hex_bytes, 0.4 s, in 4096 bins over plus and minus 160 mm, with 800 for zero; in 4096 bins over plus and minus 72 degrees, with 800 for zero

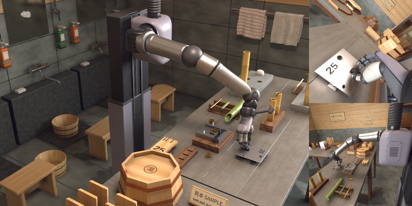R 375 823 1277, 14 98 -10, -59 0 -81, 23, tips 13 21 104, 20 58 105, 5 57 105, -8 34 55. Base. Camera 874, 0 44 90, 100 0 0

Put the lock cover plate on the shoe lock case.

7EB7FB87B800800800B68800800800800800800800800800800800800800800800
